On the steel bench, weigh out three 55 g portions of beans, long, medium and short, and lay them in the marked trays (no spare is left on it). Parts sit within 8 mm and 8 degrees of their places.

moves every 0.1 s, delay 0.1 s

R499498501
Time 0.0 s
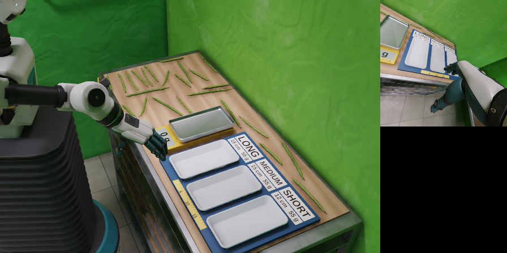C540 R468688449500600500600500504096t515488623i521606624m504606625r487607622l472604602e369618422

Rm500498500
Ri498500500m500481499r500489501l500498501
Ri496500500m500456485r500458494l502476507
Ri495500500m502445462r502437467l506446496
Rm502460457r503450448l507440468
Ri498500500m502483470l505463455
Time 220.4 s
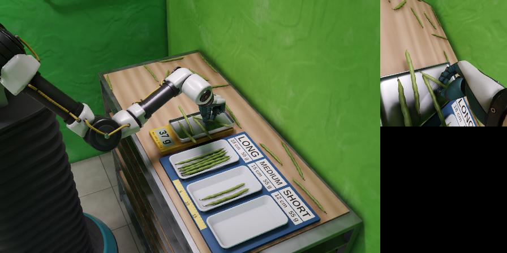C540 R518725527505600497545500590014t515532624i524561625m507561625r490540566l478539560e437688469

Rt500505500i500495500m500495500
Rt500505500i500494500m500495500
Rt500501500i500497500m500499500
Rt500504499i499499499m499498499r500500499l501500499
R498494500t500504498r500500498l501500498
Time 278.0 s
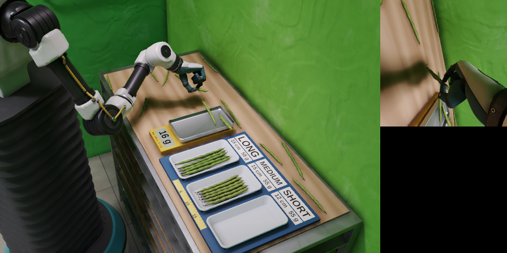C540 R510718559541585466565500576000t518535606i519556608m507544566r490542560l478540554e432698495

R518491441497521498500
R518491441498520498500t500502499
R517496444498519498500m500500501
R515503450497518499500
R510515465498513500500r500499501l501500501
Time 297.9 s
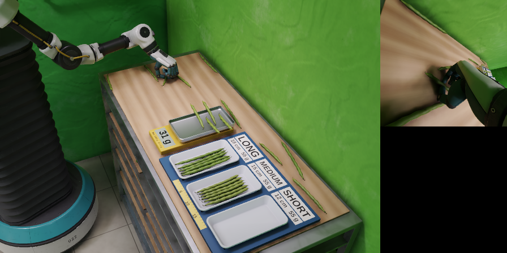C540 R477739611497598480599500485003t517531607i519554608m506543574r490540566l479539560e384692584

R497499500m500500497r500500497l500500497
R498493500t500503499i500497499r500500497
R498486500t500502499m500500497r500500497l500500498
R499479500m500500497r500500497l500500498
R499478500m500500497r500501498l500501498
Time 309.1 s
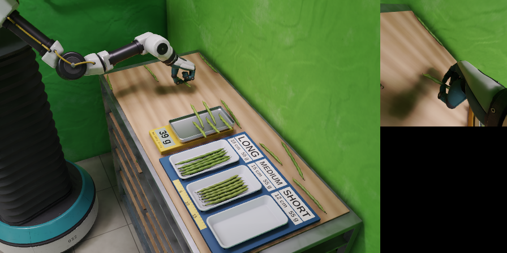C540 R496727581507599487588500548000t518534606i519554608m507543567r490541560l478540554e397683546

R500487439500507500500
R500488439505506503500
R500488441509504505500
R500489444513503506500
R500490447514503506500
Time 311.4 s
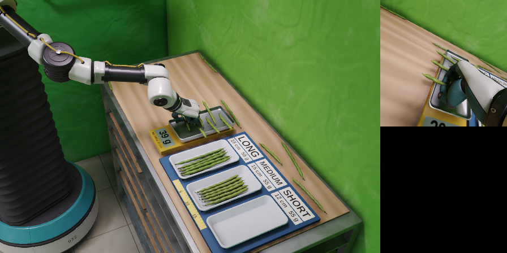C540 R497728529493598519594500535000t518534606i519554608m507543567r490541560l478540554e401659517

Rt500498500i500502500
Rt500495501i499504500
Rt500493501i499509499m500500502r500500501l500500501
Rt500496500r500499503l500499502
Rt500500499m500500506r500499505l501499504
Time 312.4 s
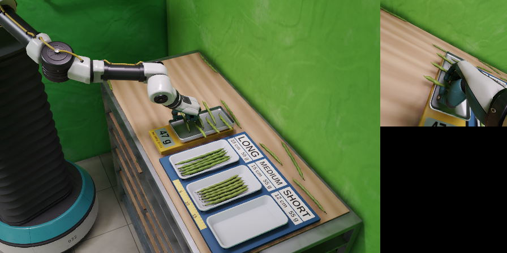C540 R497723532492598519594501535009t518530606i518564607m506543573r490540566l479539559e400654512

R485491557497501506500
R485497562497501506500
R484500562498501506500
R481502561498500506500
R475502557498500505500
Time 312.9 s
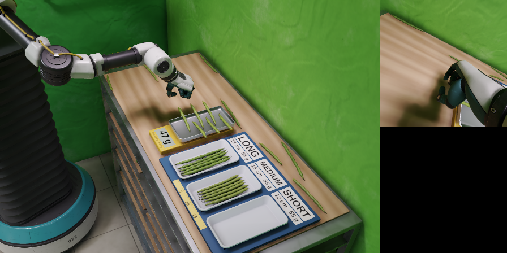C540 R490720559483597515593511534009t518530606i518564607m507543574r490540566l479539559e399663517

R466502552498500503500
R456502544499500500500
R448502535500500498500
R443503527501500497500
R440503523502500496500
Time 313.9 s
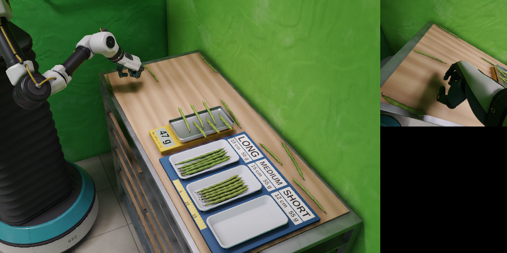C540 R435724597489598515594505533009t518530606i518564607m507543574r490540566l479539559e365692519

R455508515501500497500
R464512513501500497500
R478517508
R490518504
R498512502
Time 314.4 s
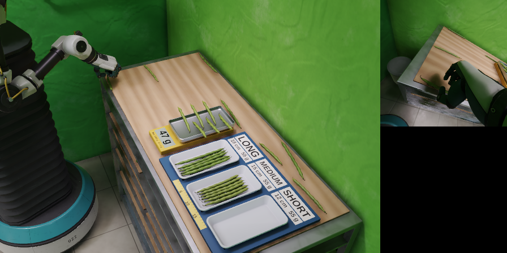C540 R417730602495598517595499532009t518530606i518564607m507543574r490540566l479539559e340703533

hold
hold
hold
hold
hold
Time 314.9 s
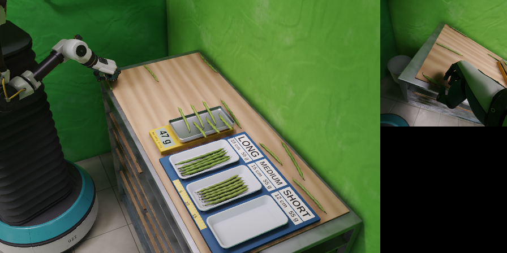C540 R416733603494598517594500533009t518530606i518564607m507543574r490540566l479539559e338703534

R501499501
R502500501
hold
hold
hold
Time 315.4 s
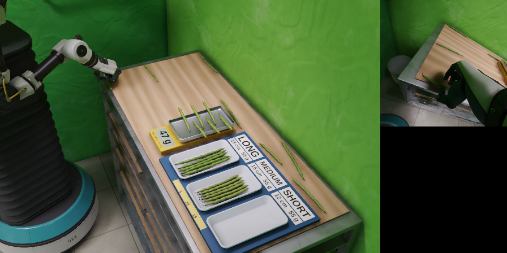C540 R417733603494598517595500533009t518530606i518564607m507543574r490540566l479539559e338703534

R500506501
R501513502
R501514502
R500510501
R500505501
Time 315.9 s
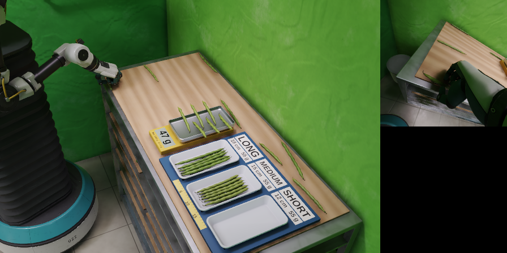C540 R417739603494598517594500533009t518530606i518564607m507543574r490540566l479539559e337703534

hold
Ri500500501
hold
Rt500505500i500496501
hold
Ri501495500
R499500501t500502500i501495500
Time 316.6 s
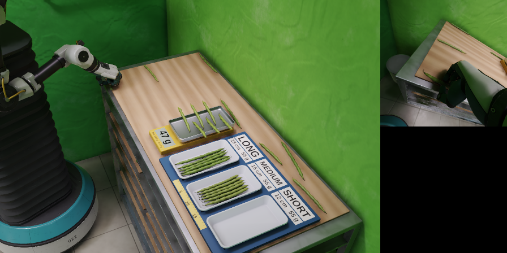C540 R418739603495598517595500533004t518533606i518562608m507543574r490540566l479539559e337703534

Ri501495500
Rt500496500i500495500
Rt500496500i500497500
Rt500501499i500499499r500500499
R499498501t500505499i500498499m500500497r500500497l500500498
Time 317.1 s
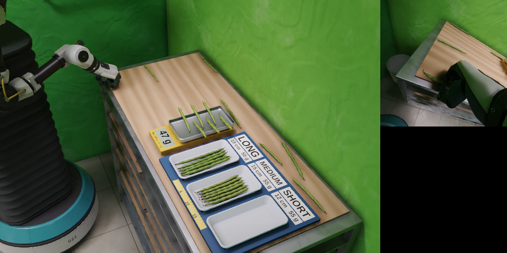C540 R417739603495598517594500533003t517532606i519556608m507543574r490540566l479539559e337703534

R499489501
R500478501m500500497r500500497l501500497
R500468502i501497499m500500497r500500497
R500462502t501503499m500500497l501501498
R500463501m500500497r500501498l500501498
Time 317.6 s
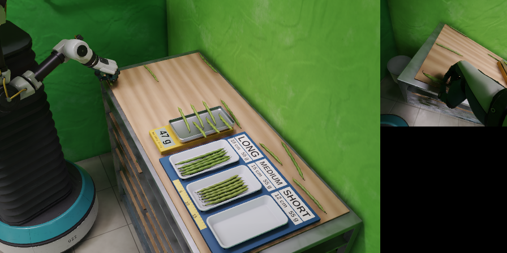C540 R417729603495598517595500533000t517535606i519555608m507543569r490540562l479539556e341703533

R500470501i500497498m500501498
R500482501
Rr499501498l500501499
hold
hold
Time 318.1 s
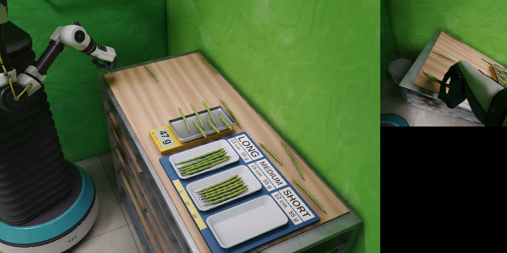C540 R417719602494598517595500533000t518535606i519555607m507544567r490541560l479540554e346702533

R499499502
B498498501
B496494502
B494491503
B493489504
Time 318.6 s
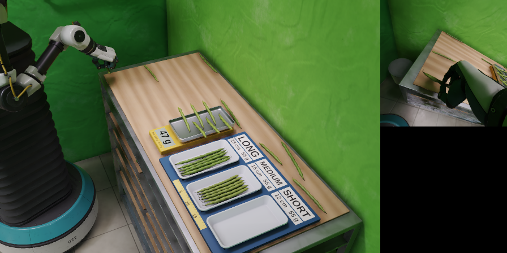C540 R417719602494598516594500533000t518535606i519555607m507544567r490541559l478541553e346703532

B491486504
B489483505
B487480506
B485478507
B484476508
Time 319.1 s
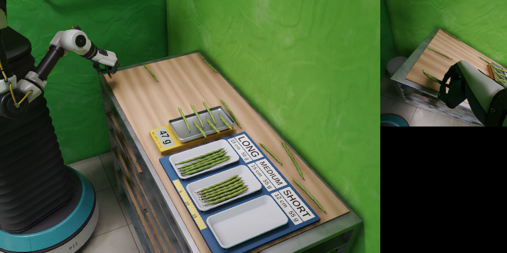C540 R420719593494598516594500535000t518535606i519555607m507544567r490541559l478541553e350702522

B483474509
B481472509
B480470510
B479468511
B478466511
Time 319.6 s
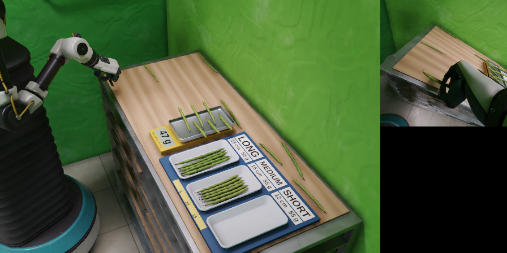C540 R423719579493598516592500538000t518535606i519555607m507544567r490541559l478541553e355702507

B477465511
B476463512
B476463512
B475462512
B475461513
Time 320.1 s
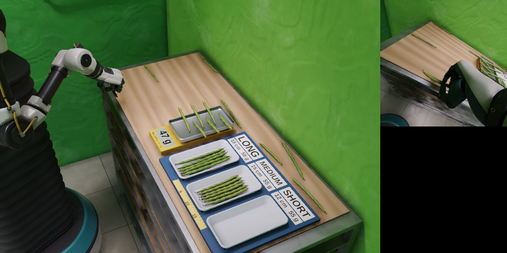C540 R429719561493598516591500542000t518535606i519555607m507544567r490541559l478541553e364702486

B475461513
B474461512
B474461512
B475461513
B475462513
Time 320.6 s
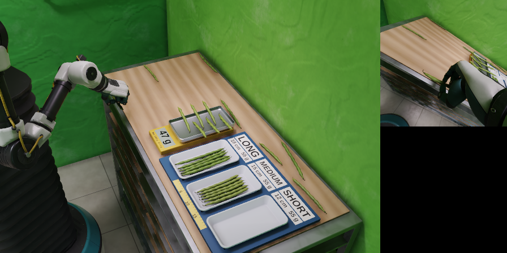C540 R436719542492598516588500547000t518535606i519555607m507544567r490541559l478541553e375703464

B476463512
Rt500504498 B477464512
B477465511
B477466511
B479468511
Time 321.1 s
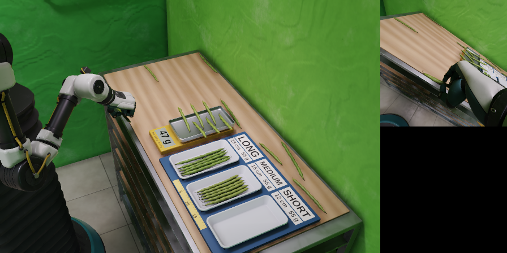C540 R443719524491598515586500551000t517535606i519555607m507544567r490541559l478541553e386703444

B480470510
B481471509
B482473509
B484475508
B485478507
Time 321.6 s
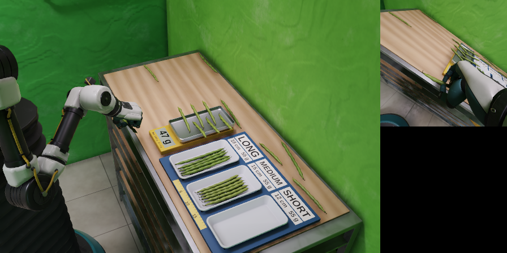C540 R450719510491598515584500554000t517535606i519555607m507544567r490541559l478541553e397703425

B487481506
B489483506
B491485505
B492488504
B494491503
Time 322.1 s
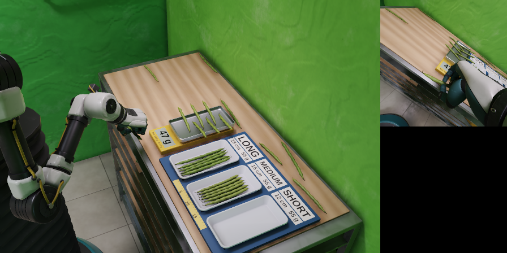C540 R454719502490598515583500556000t517535606i519555607m507544567r490541559l478541553e403703417

B496494502
hold
hold
hold
R514499505498502499500
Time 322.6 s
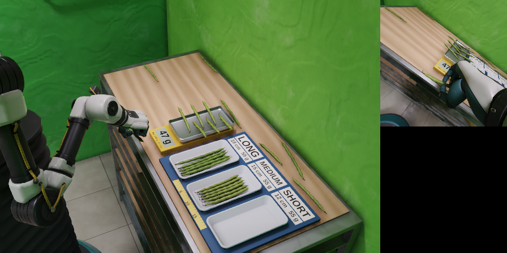C540 R455719501490598515583500556000t517535606i519555607m507544567r490541559l478541553e403703415

R530498507496505498500
R544497509495507497500
R551497511494508496500
R553497513493508496500
R552497514493508496500
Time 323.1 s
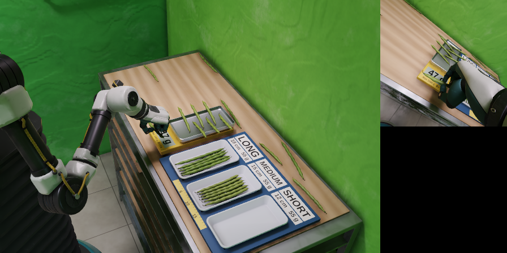C540 R476719505496600507588500547000t517535606i519555607m507544567r490541559l478541553e418701423

R548500512494508496500
R543505510494507497500
R531513507496505498500
R518519504497503498500
R507519502
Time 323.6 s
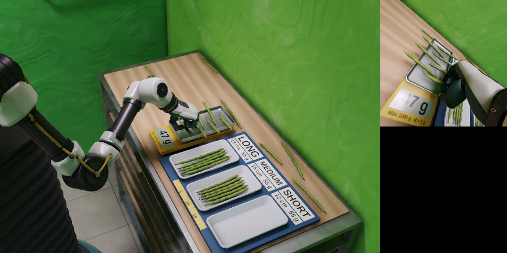C540 R499724510500600497593501536000t517535606i519555607m507544567r490541559l478541553e429699441

R500515501
R497508500
R498502500
hold
hold
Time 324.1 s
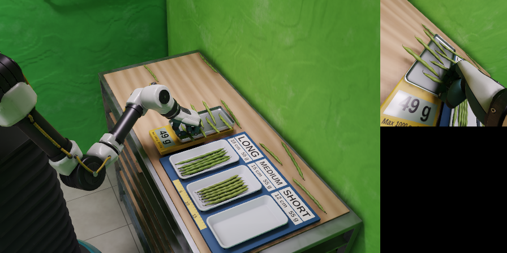C540 R499728510501600496594500535000t517535606i519555607m507544567r490541559l478541553e427700442

hold
hold
R499498499
hold
R499498499
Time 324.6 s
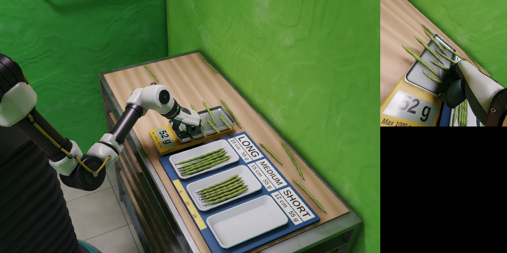C540 R499728510501600496594500535000t517535606i519555607m507544567r490541559l478541553e427700442

hold
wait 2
Rt500502499i500498499
Rt501500500i500499500
Rt500498500i500502500
Rt500496500i500504500
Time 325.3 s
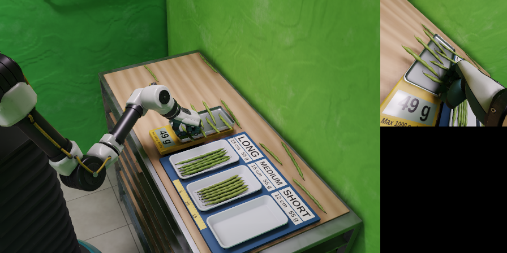C540 R499728510501600496594500535001t518534606i519556608m507544567r490541559l478541553e427700441

Rt500494500i499508500m500500502r500500502l500499501
Rt500496500i499507500m500499505r500499504l501498503
Rt500499500m500500505r500499504l500499504
Rt500501500m500500505r500499504l501499504
R499492500r500500502l500500502
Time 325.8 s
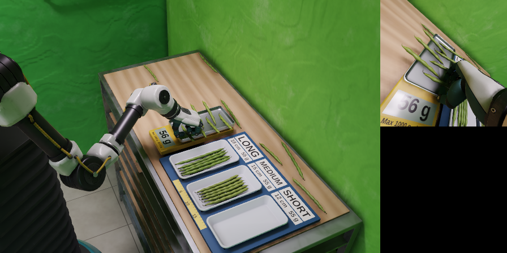C540 R499728510501600496594500535010t518529606i518564608m507544571r490540563l478540557e427700441

R499482500r500500502l500500502
R499473501r500500502l500500501
R498469501
R499475500
R499487500
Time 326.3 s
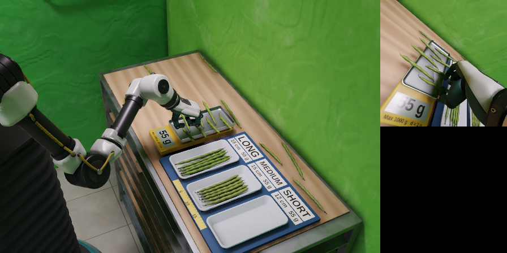C540 R499716510502600496594500535009t518530606i518564608m507544574r490540566l478539559e432697442

hold
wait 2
Rt500499501i500501502m499500501
Rt501493509i499509511m499501512
Rt501479517i500523517m498509532
Rt499467515i503534513m498538546
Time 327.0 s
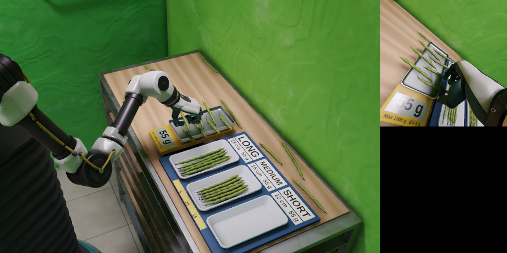C540 R499716510501600496594500535017t518525612i517571616m506543582r490540566l478539559e432697442

Rt497468507i506527505m501559536
Rt498479500i506514500m502544517
Rt498491499i504506499m502524502
Rt499496499m501511500
Ri500502499
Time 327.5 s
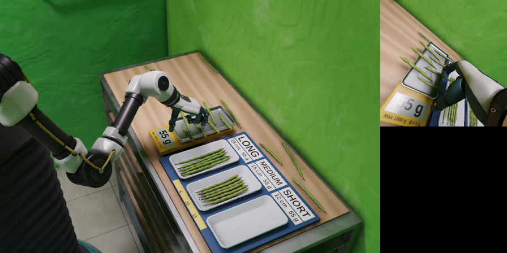C540 R499716510501600496594500535096t515489623i524605625m506600625r490540566l478539559e432697442

Rm500504500
hold
hold
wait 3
B500499498
B502495488
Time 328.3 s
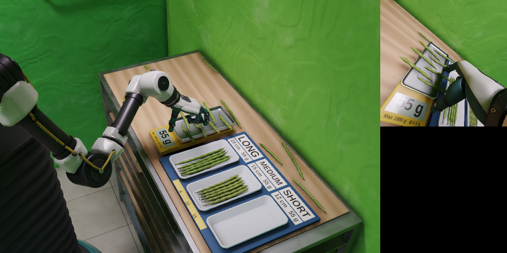C540 R499716510501600496594500535096t515488623i523602626m506606625r490540566l478539559e432697442

B506490470
B509485455
B510483450
B508484456
B506489471
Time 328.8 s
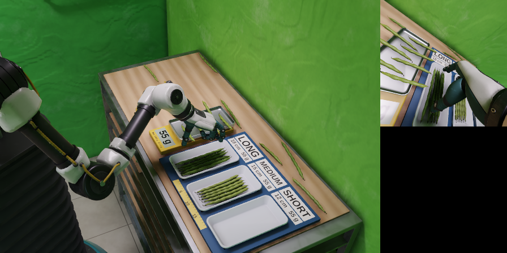C540 R513716488501600496598500522096t515488623i523602626m506606625r490540566l478539559e436697432

B502496488
hold
hold
hold
hold
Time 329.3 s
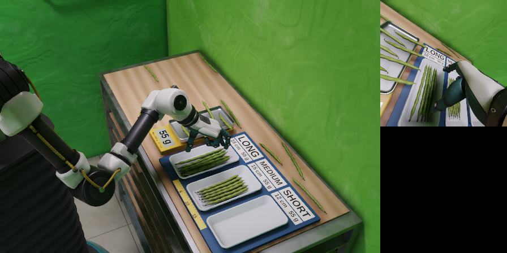C540 R514715483501600496598500519096t515488623i523602626m506606625r490540566l478539559e437697428

hold
hold
hold
hold
hold
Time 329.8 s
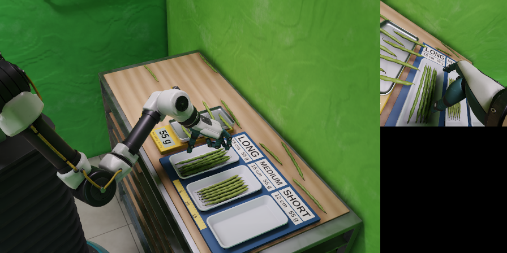C540 R515716482501600496598500519096t515488623i523602626m506606625r490540566l478539559e437697428

R499498500
hold
R501499505499500500500t500515502i501493500m500491500
R505499517497499499500t500517502i501491500m500488500
R509498529495497499500t500515501i500491500m500488500
